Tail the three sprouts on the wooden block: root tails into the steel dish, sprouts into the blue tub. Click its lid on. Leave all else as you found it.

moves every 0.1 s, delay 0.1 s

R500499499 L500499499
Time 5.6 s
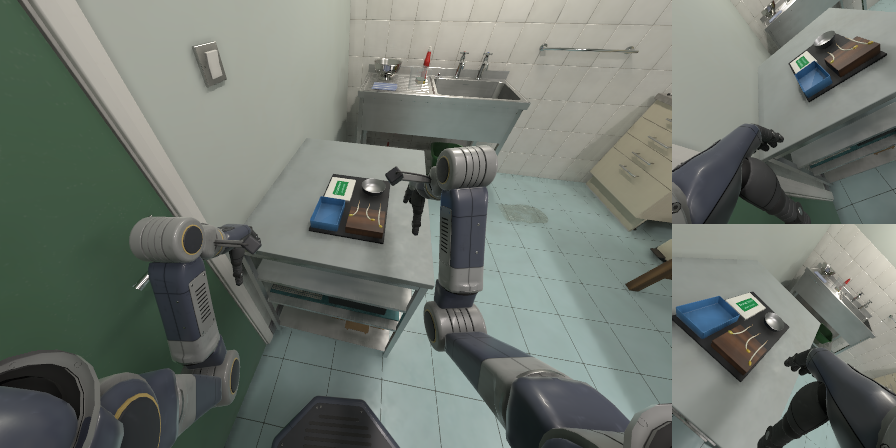C546 R549600355500600500507500600096t515488623i521606624m504606625r487607622l472604602e557613290 L445613329500600500493500400096t515512623i521394624m504394625r487393622l472396602e439630270

R500500499 L500500499
Re500499496 Le502498493
Re500497493 Le503495488
Re500496493 Le503494488
R501499498 L500499499
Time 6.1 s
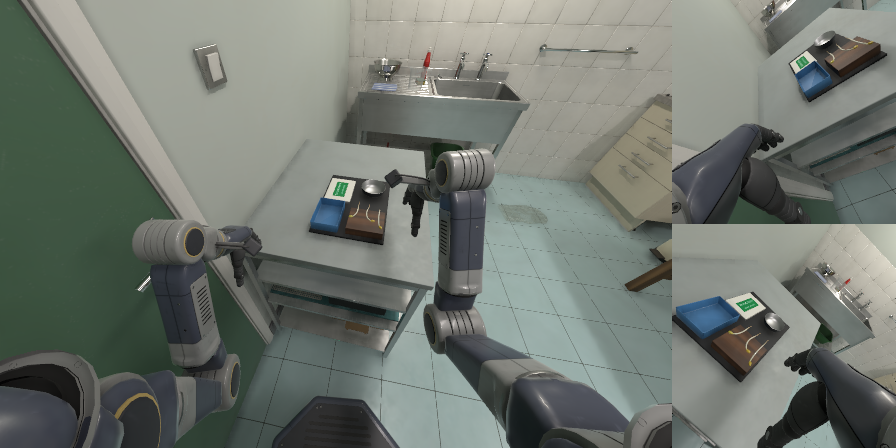C546 R549602355500600500507500600096t515488623i521606624m504606625r487607622l472604602e557615288 L445615329500600500493500400096t515512623i521394624m504394625r487393622l472396602e439631268

L500499499
hold
hold
hold
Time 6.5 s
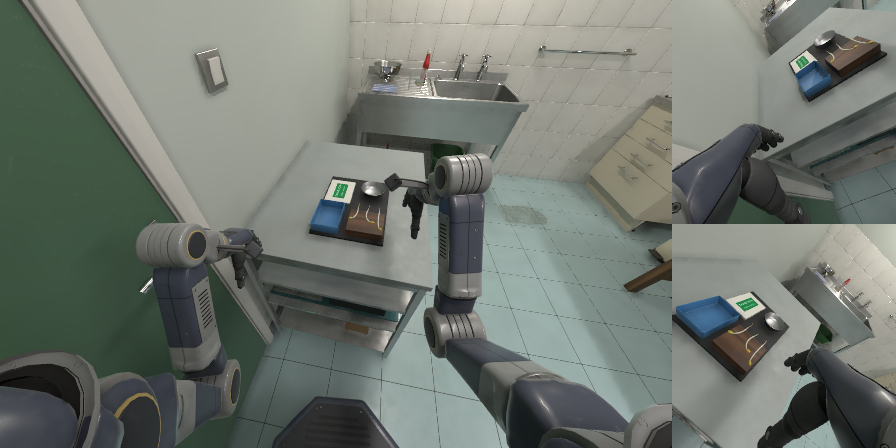C546 R549603355500600500507500600096t515488623i521606624m504606625r487607622l472604602e557615288 L445617329500600500493500400096t515512623i521394624m504394625r487393622l472396602e440632266

hold
B500497502
B499491507
R501500499 B498482513
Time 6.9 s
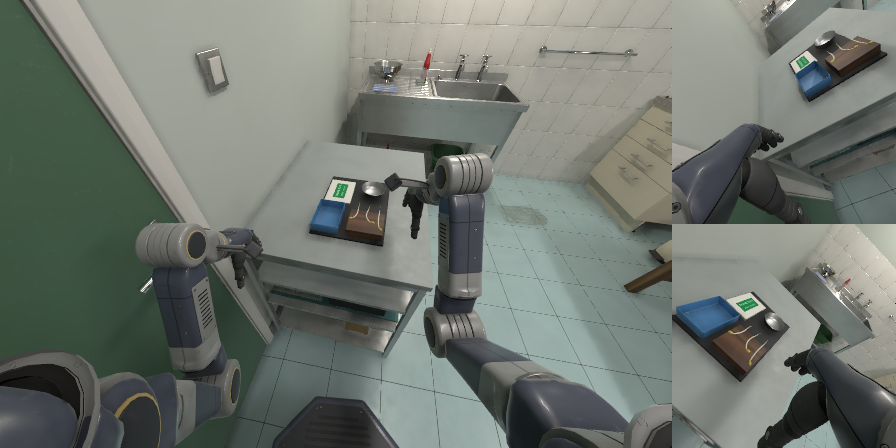C546 R549603355500600500507500600096t515488623i521606624m504606625r487607622l472604602e557615287 L445617329500600500493500400096t515512623i521394624m504394625r487393622l472396602e440632266

B498474518
B497467523
L503499499 B496461527
B496454532
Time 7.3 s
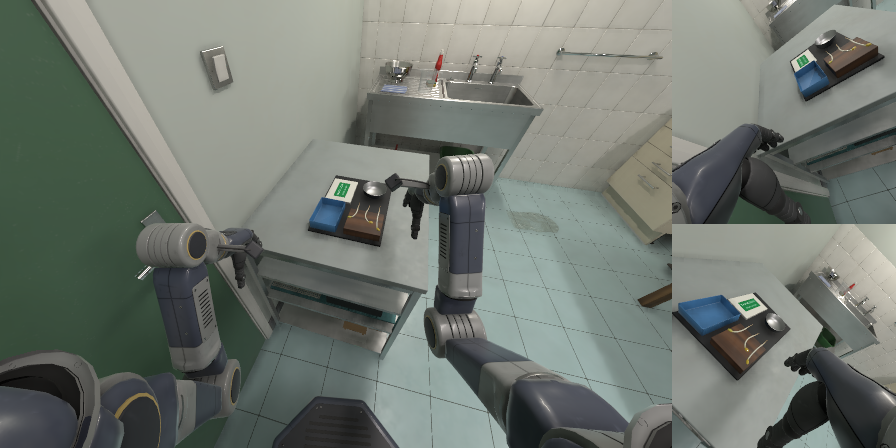C546 R549603355500600500507500600096t515488623i521606624m504606625r487607622l472604602e556615287 L446617329500600500493500400096t515512623i521394624m504394625r487393622l472396602e439631267

B497448536
B496444540
B496440543
B496436545
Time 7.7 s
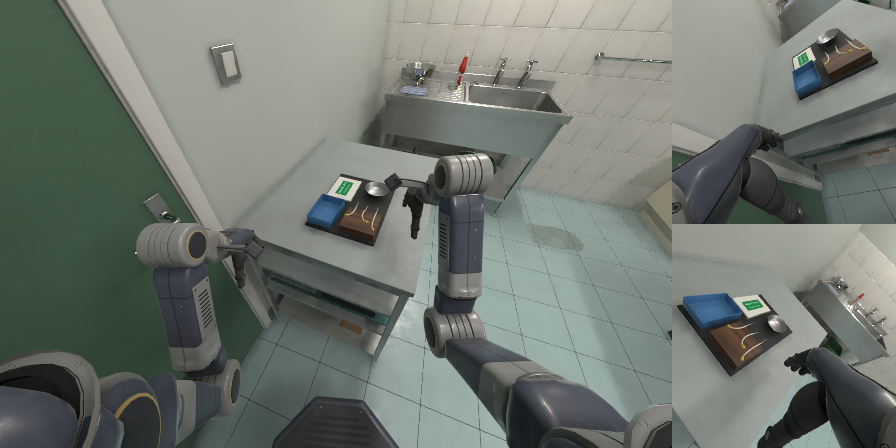C546 R549603355500600500507500600096t515488623i521606624m504606625r487607622l472604602e555615287 L445617329500600500493500400096t515512623i521394624m504394625r487393622l472396602e438632268

B496433547
B495431548
B495430549
B496431549
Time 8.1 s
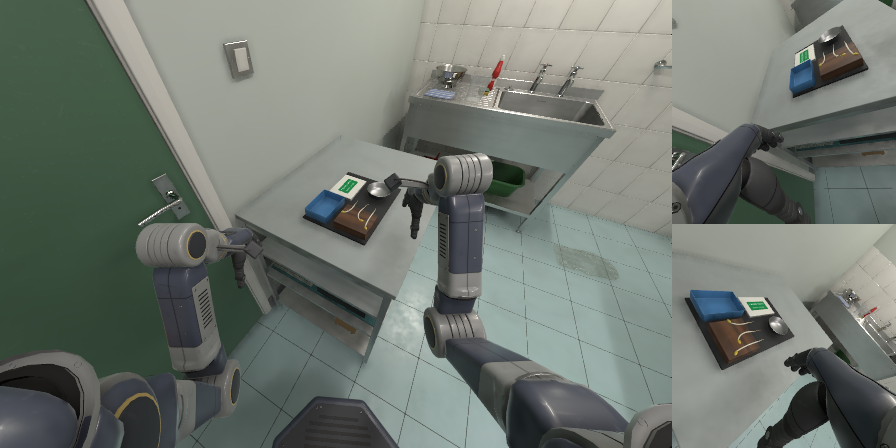C546 R549603355500600500507500600096t515488623i521606624m504606625r487607622l472604602e554615287 L445617329500600500493500400096t515512623i521394624m504394625r487393622l472396602e437632268

B496432548
B496434547
B496437545
B496441542
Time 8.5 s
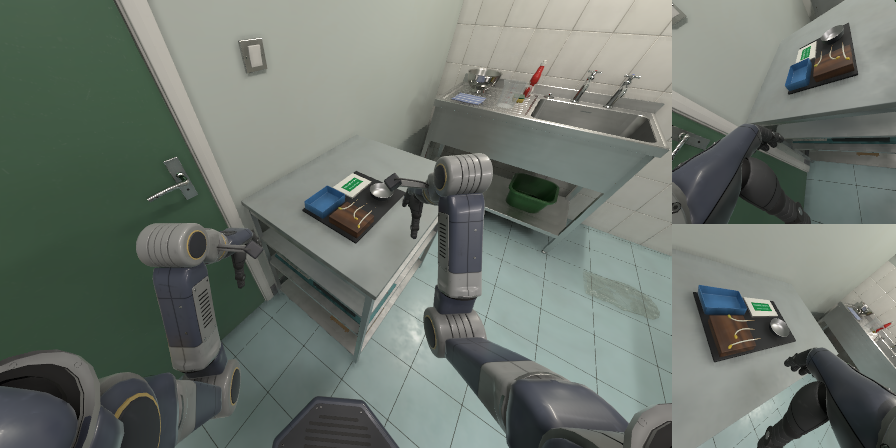C546 R549603356500600500507500600096t515488623i521606624m504606625r487607622l472604602e554615287 L445617330500600500493500400096t515512623i521394624m504394625r487393622l472396602e437632268

B496446538
B496451535
B496456531
B497463526
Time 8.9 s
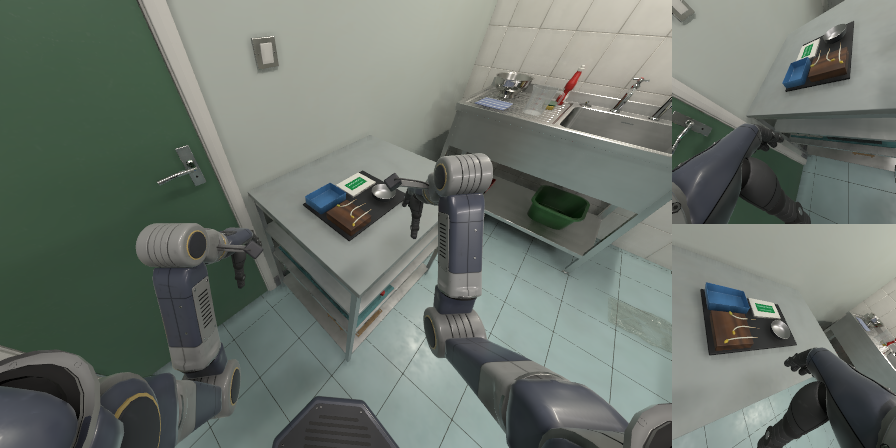C546 R549603356500600500507500600096t515488623i521606624m504606625r487607622l472604602e555615288 L445617329500600500493500400096t515512623i521394624m504394625r487393622l472396602e437632268

B498470521
B498477516
B498485511
B499493505
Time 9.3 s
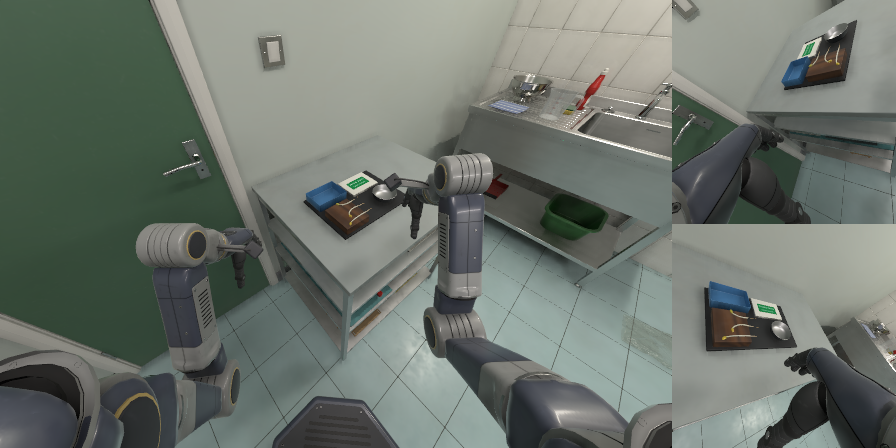C546 R548603355500600500507500600096t515488623i521606624m504606625r487607622l472604602e555615287 L445617329500600500493500400096t515512623i521394624m504394625r487393622l472396602e438632267

B501497502
B503493505
B507485511
B510478517
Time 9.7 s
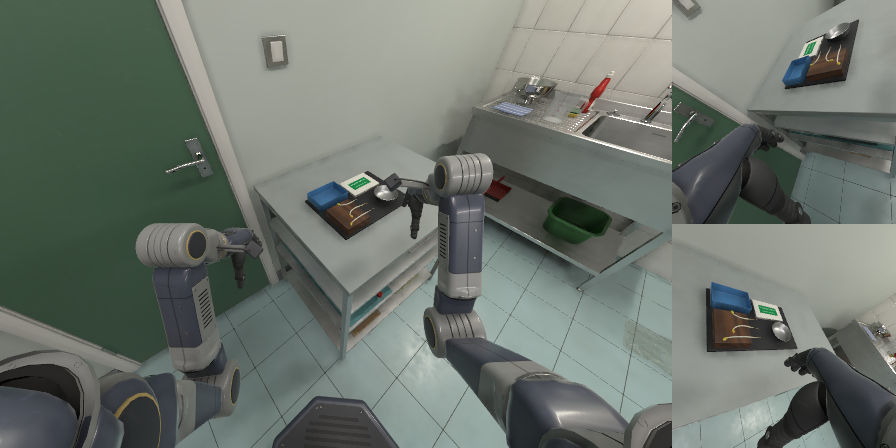C546 R549603355501600500507500600096t515488623i521606624m504606625r487607622l472604602e558615287 L446617329500600500493500400096t515512623i521394624m504394625r487393622l472396602e441632267

B513471521
B516465525
B519459530
B521454534
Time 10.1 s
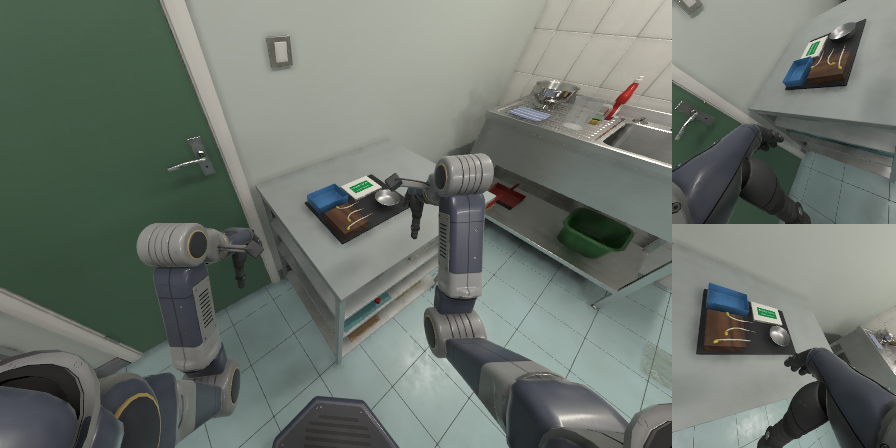C546 R549603356500600500507500600096t515488623i521606624m504606625r487607622l472604602e556615286 L445617330500600500493500400096t515512623i521394624m504394625r487393622l472396602e438632267

B523450537
B525446540
B527443543
B529440545
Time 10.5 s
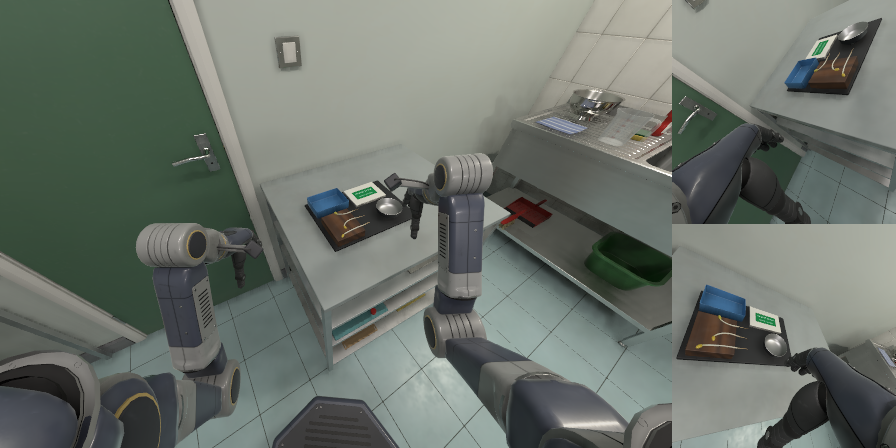C546 R549603356500600500507500600096t515488623i521606624m504606625r487607622l472604602e555615286 L445617330500600500493500400096t515512623i521394624m504394625r487393622l472396602e438632267

B530439546
B530438546
B530437546
B530437546
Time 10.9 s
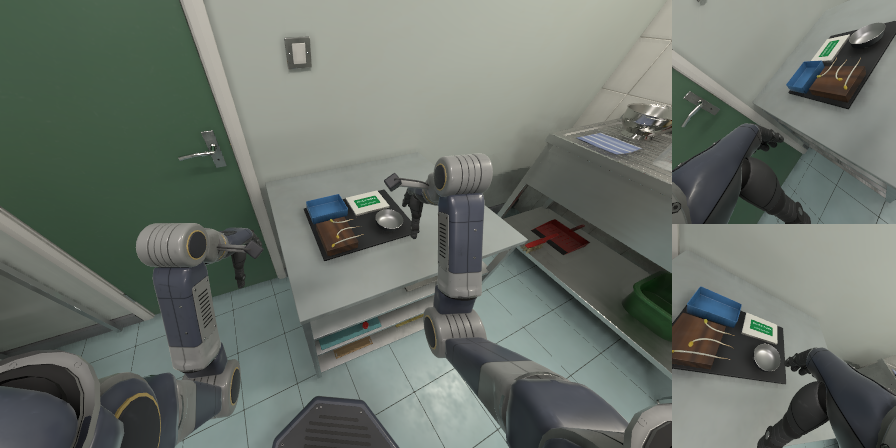C546 R549603356500600500507500600096t515488623i521606624m504606625r487607622l472604602e554615285 L445617329500600500493500400096t515512623i521394624m504394625r487393622l472396602e437632266

B529439546
B528442544
B526445541
B525448539
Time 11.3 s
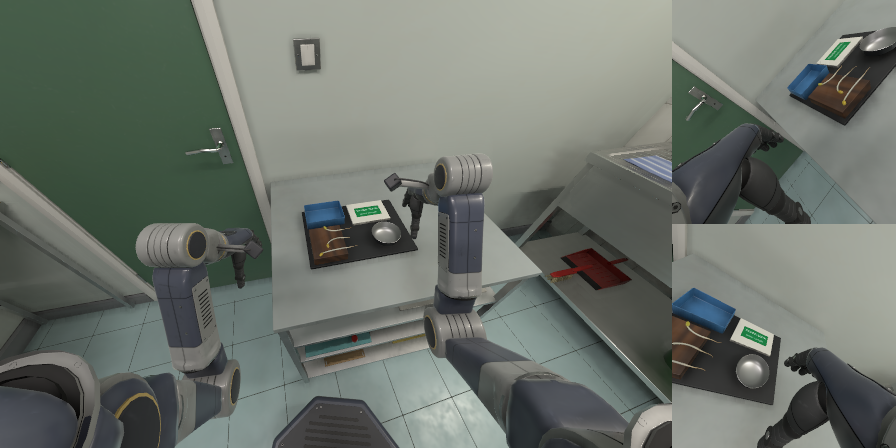C546 R549603355500600500507500600096t515488623i521606624m504606625r487607622l472604602e554615286 L445617329500600500493500400096t515512623i521394624m504394625r487393622l472396602e437632266

B523452536
B520456532
B517462528
B514468524
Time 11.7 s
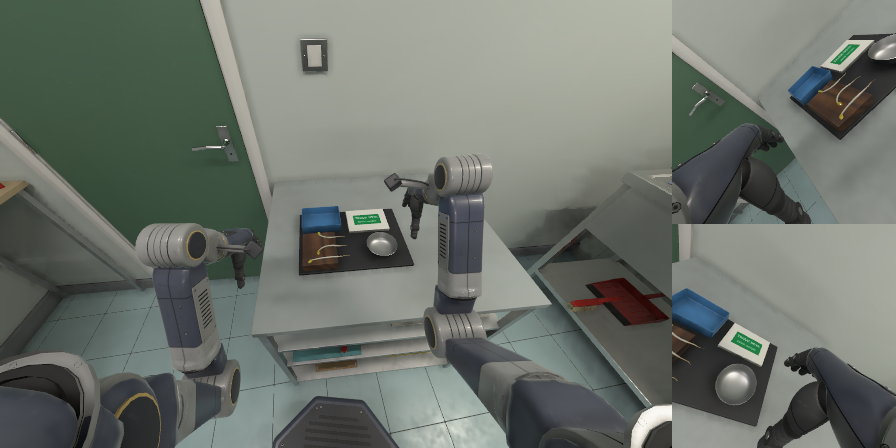C546 R549603355500600500507500600096t515488623i521606624m504606625r487607622l472604602e555615286 L445617329500600500493500400096t515512623i521394624m504394625r487393622l472396602e437632266

B511475519
B508481514
B505488508
B502495503
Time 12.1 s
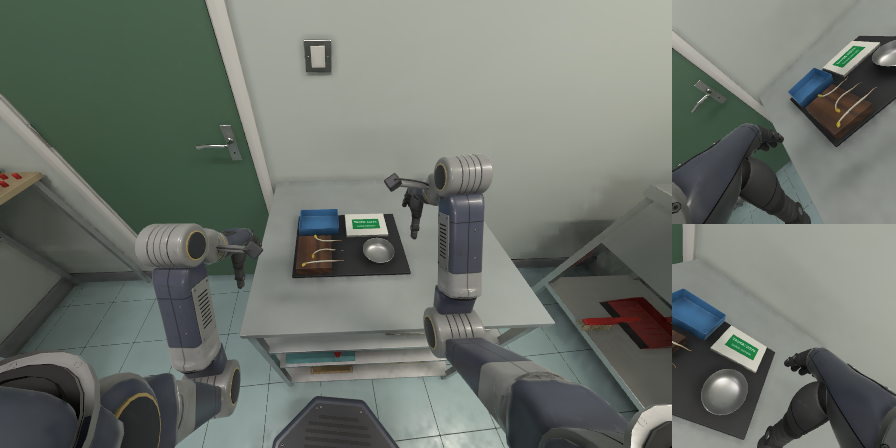C546 R548603355500600500507500600096t515488623i521606624m504606625r487607622l472604602e556615287 L445617329500600500493500400096t515512623i521394624m504394625r487393622l472396602e439632266

hold
hold
hold
Li498500500m500512501r500507501l500501500
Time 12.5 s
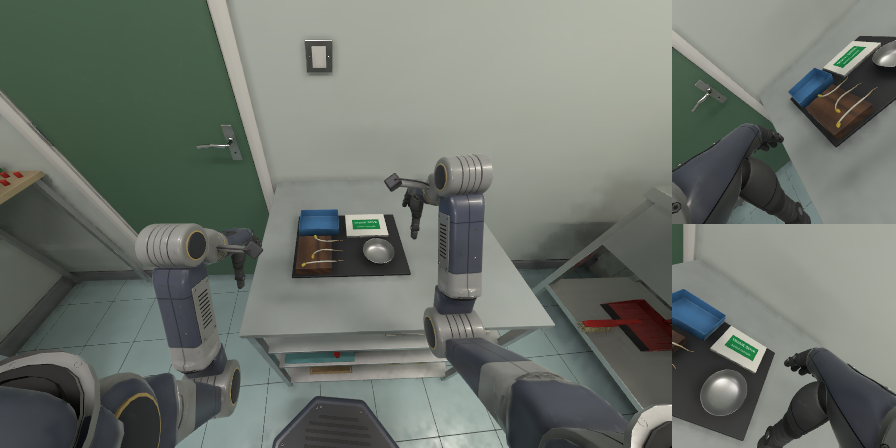C546 R549603355500600500507500600096t515488623i521606624m504606625r487607622l472604602e557615288 L445617329500600500493500400096t515512623i521394624m504394625r487393622l472396602e440632266

Li496500500m500543488r500533498l502518507
Li495500500m501559464r502561474l505549500
Lm502544455r502555453l507563474
Li498500500m502520465r504531452l505544455
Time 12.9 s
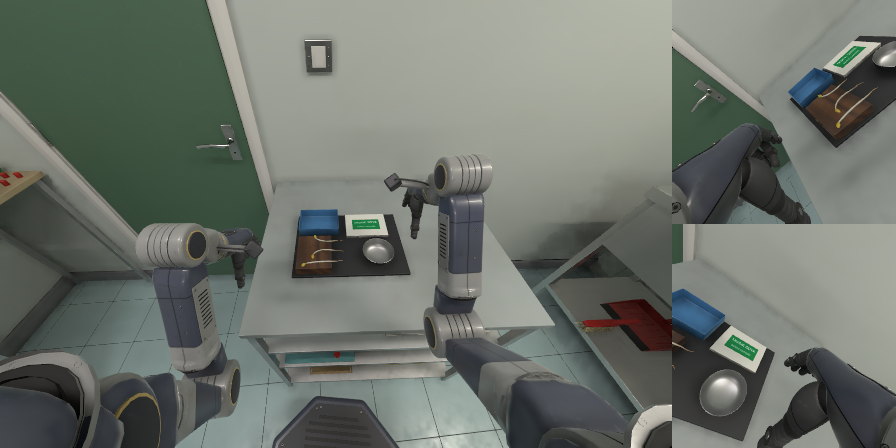C546 R549603355500600500507500600096t515488623i521606624m504606625r487607622l472604602e557615287 L445617329500600500493500400076t515512623i517395624m505447603r486444609l473431608e440632266

Lr502506471l503515461
Lm500502493r500501488l501501482
Lm500500495r500500494l501500493
Rm500499500 Lm500500497l501500496
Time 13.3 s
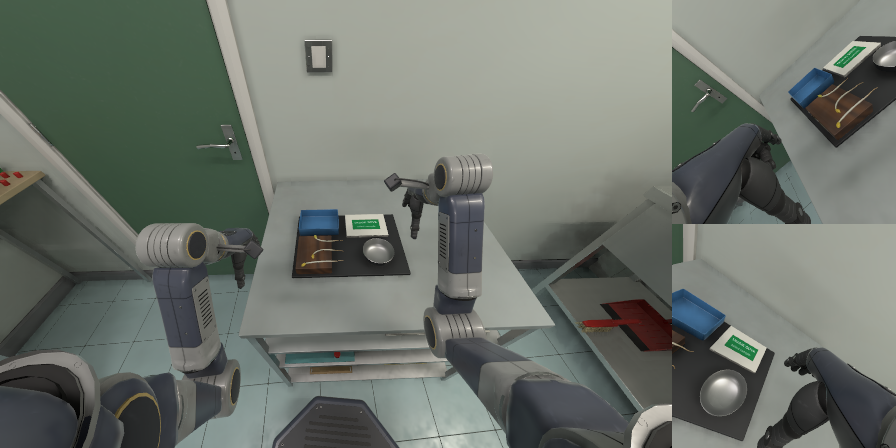C546 R549603355500600500507500600096t515488623i521606624m504606625r487607622l472604602e557615288 L445617329500600500493500400072t515512623i516395624m506456577r490460568l478461563e440632266

Ri498500500m500488501r500494501l500499500
Ri496500500m500457488r500467498l502482507
Ri495500500m502442464r502438474l505451500
Rm502456455r502445453l507437474
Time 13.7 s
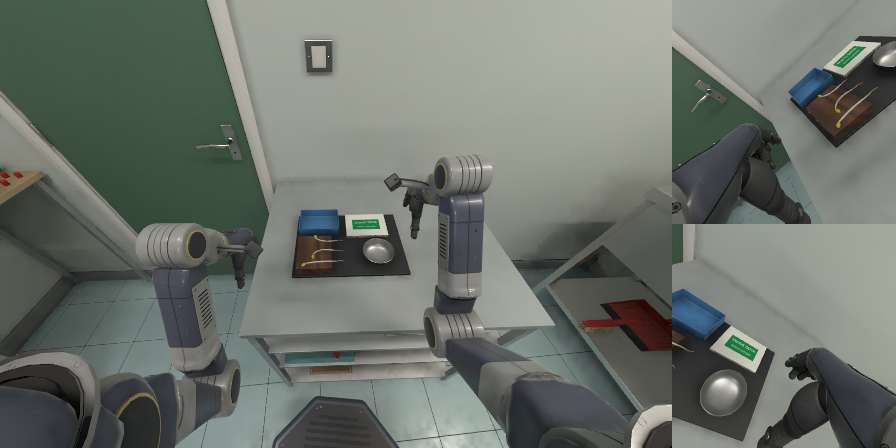C546 R549603355500600500507500600088t515488623i518605624m504576621r487585622l473594607e557615288 L445617329500600500493500400072t515512623i516394624m506456575r490460566l479461560e440632266

Ri498500500m502480465r503469452l505456455
Rl503484459
Rm500498493l500500480
Rm500500495l501500496
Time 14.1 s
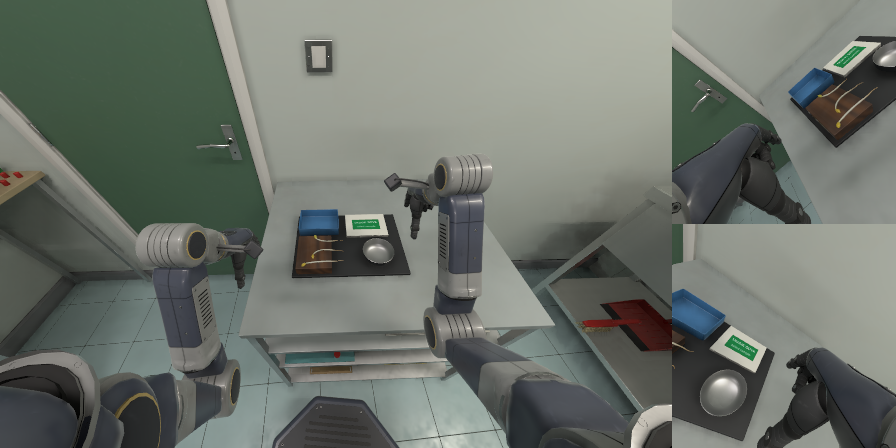C546 R549603355500600500507500600072t515488623i516605624m506544578r490540571l478539564e557615288 L445617329500600500493500400072t515512623i516394624m506456575r490460566l479461560e440632266

R500502499500501501500t500507501i500493501m500500497r500501496l501500497 L502500500t500493502i500507502
R498506499499503503500t500512501i500489501 L505502503500498500500t500488501i500511501
R496514500497507507500t500513501i500488501 L511506507500496500500t500489501i500512501
R495523500495511512500t500511498i499487492 L519510512500494500500t500490499i500512495
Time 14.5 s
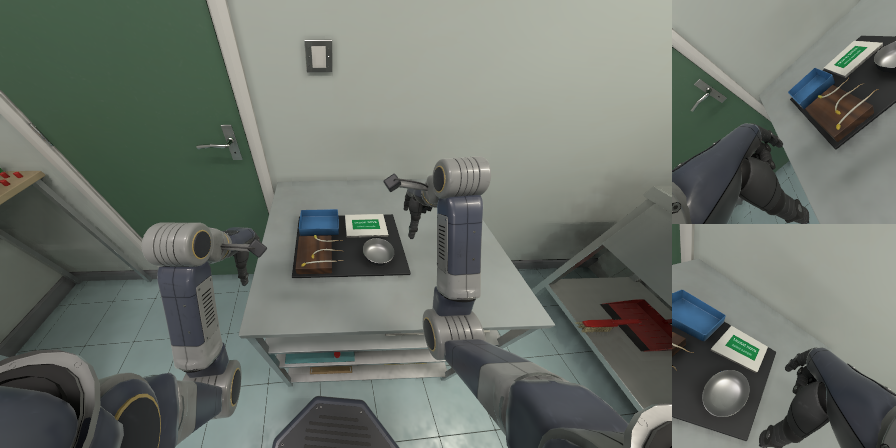C546 R548605355497600499510502599058t515497624i516596625m506544575r490540567l479539560e556616287 L447618331500600500495500400058t515503625i516404626m506456575r490460566l479461560e440632266

R493531500493514515500t500511492i500486487 L525512516501492500500t500491495i500512488
R491534501493517516500t501513483i501487483 L527514518501491500500t500489488i500513483
R491535500493517516500t500510485i501490489 L528514519501491500500t501488484i501510487
R491534500493516516500t500511489i501490495 L528514520501491500500t501490487i501510494
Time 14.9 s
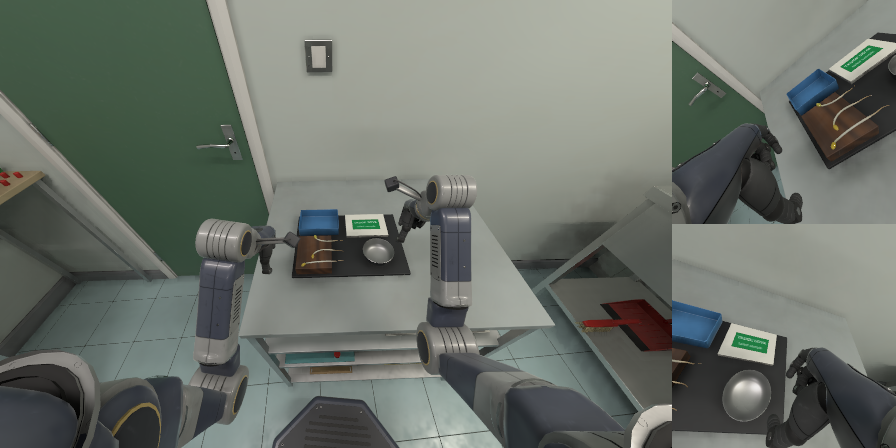C546 R543619356473596492531517594033t517513613i516578610m506544575r490540567l479539559e553620282 L458624338500600500507500400036t516490617i516421611m506456575r490460566l479461560e443632266

R493530500494515515500t500511496i501490499 L528514519501491500500t501488493i501510499
R495522499496511511500t501510499i501488500 L528515519500491500500t500490497i501512500
R497513499498506506500t502509500i501495500 L528514519501491500500t501488499i501508500
R498505499499503502500t501506500i500495500 L527514519501491500500t501492499i501506499
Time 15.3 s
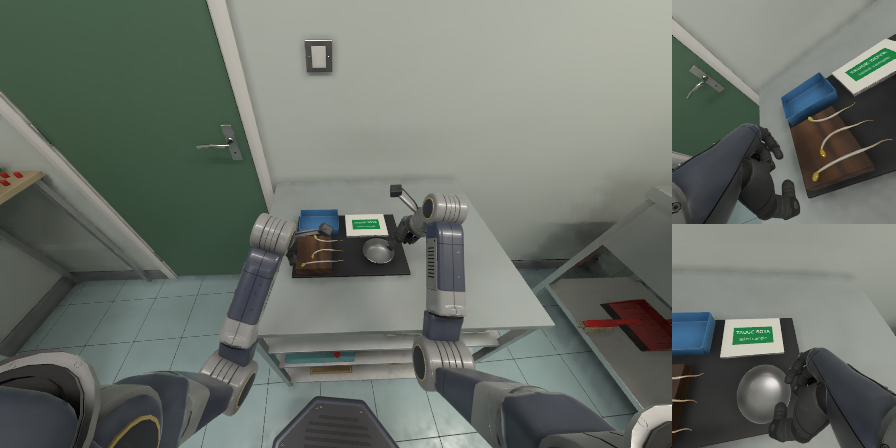C546 R540631356453588491543531585015t517525607i517565608m506544574r490540567l479539559e550624276 L470630347500600500521500402016t517476607i517434608m506456575r490460566l479461560e446631270

Rt501504500i501497500 L527514519501491500500
R500499499500500500500t499499500i500498500r500500499 L526513517501491500500t500498500i500501500
Rt500502498i501492497m500500498r500500498l500500499 L522511514501493499500t500502499i501505498m500500499l500500499
Rt500502500i500499500m501500500r500500499l500501500 L514507510500496499500t500502500i500501500m500500499
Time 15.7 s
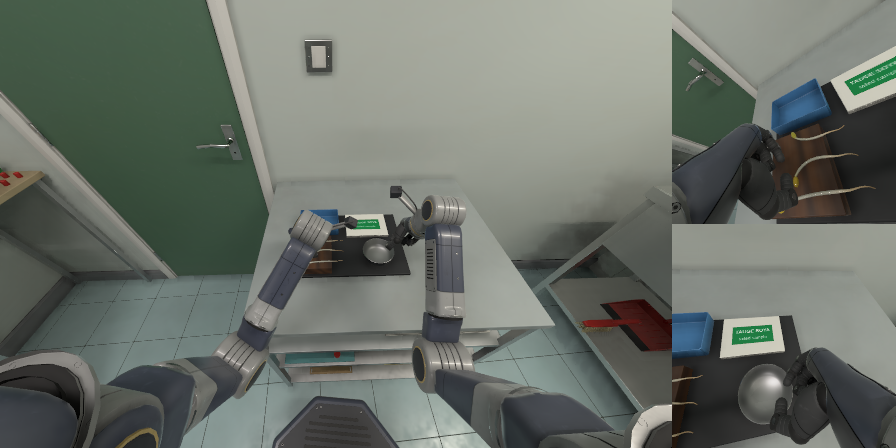C546 R539631356452587492544532584009t517529607i518563608m506543574r490540566l479539559e550625275 L482637356499600501534501406008t517470606i518437608m506456574r490460566l479461560e451628276

Rt501503499i501497499 L508504505500497500500t500499499i500502499
Rt501508497i501494497m500500498r500500498l500500498 Lt501492498i501505498m500500498r500500498l500500498
Rt500501500i500501500m499500501r500500501l500500501 Lt500497500i500500501m500500501r500500501l501500500
Rr500500501 Lt500496499i500503499m500500499r500500499l500500499
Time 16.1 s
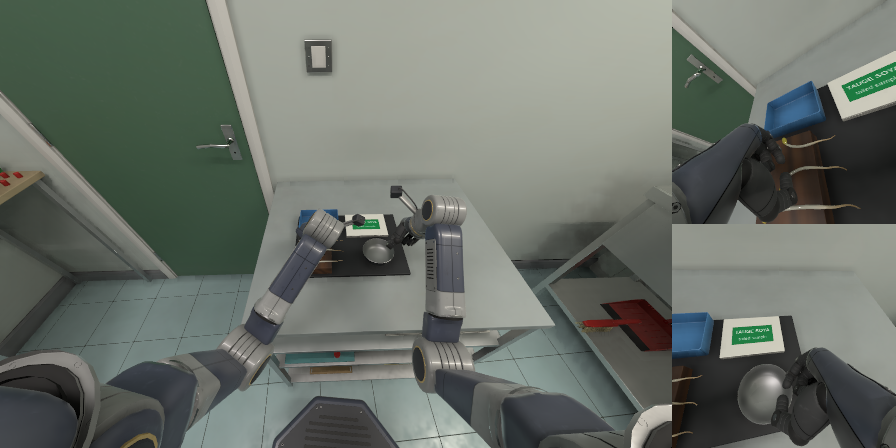C546 R540631356452587492544532584000t518535604i519556605m507543573r490540565l479539558e550625275 L485638358500600501538501407002t518467605i519442606m506457573r490460565l479461558e453626279

Ri499505503m500500502 Lt500502502i499496502m500500502r500500501l500500501
Lt500501501
Lr500500501
Li500499500
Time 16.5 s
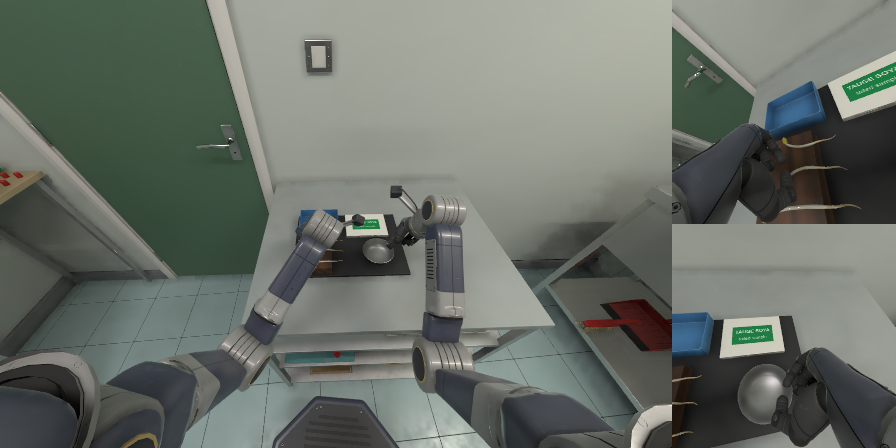C546 R540631356452587492544532584005t518533606i518561608m506543575r490540566l478539560e550625275 L485638358500600501538501407004t518467606i518439608m506457574r490460565l478461559e453626279

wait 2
L499504499
L499509499
L500511499
L500511498
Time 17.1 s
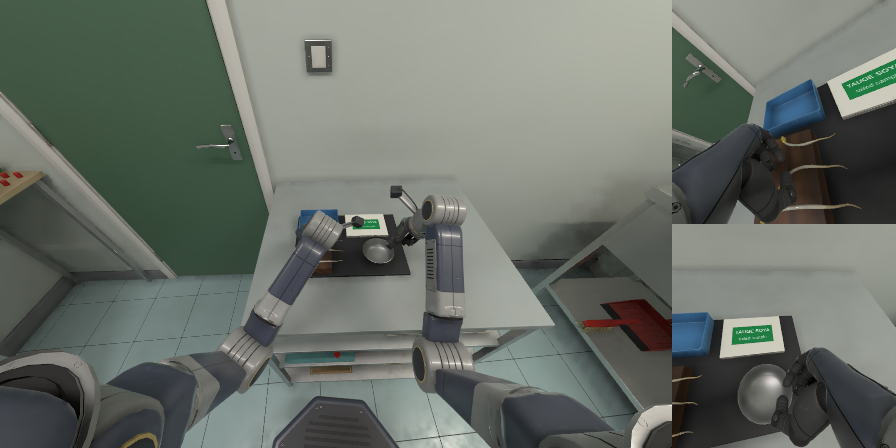C546 R540631356452587492544532584005t518533606i518561608m506543575r490540566l478539560e550625275 L485640358500600501538501407005t518467606i518439608m506457575r490460566l478461559e453627278

L500509498
L499506499
hold
hold
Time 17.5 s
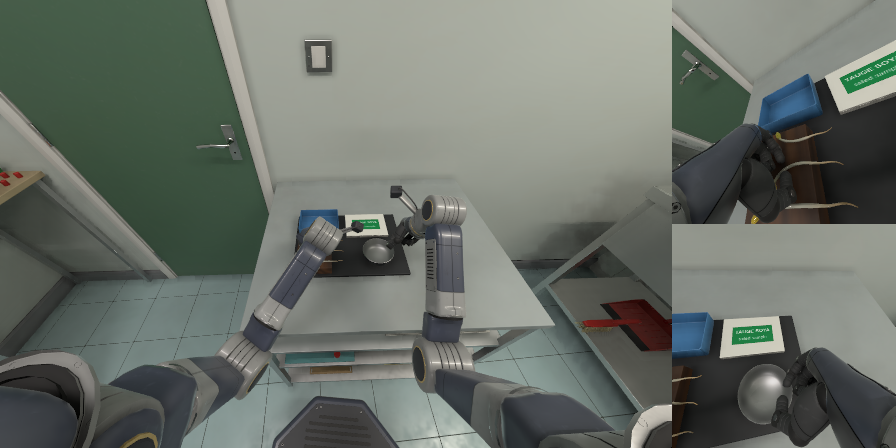C546 R540631356452587492544532584005t518533606i518561608m506543575r490540566l478539560e550625275 L485644358500600501538501407004t518467606i518439607m506457575r490460566l478461559e452628276

hold
Lt500495501i500504501
L500502499
Lt500496500
Li501505500
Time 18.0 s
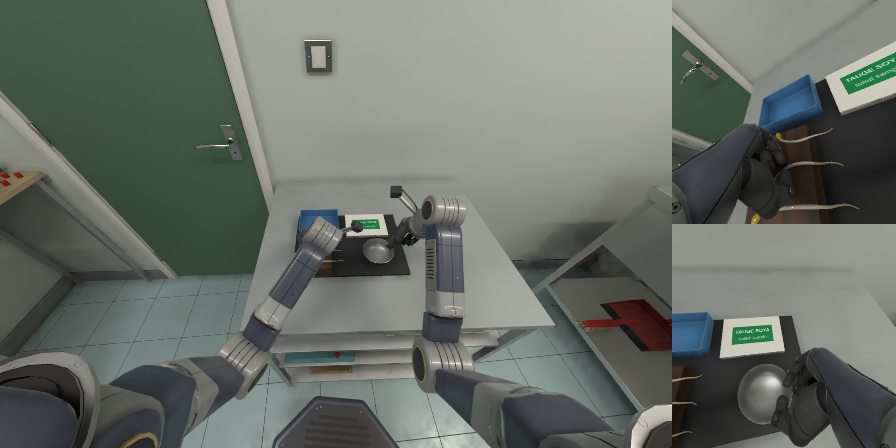C546 R540631356452587492544532584005t518533606i518561608m506543575r490540566l478539560e550625275 L485644358500600501538501407000t518463607i518442608m506457574r490460566l478461559e452628276

hold
Lt500499500i501505500
Lt500498500i500504500
hold
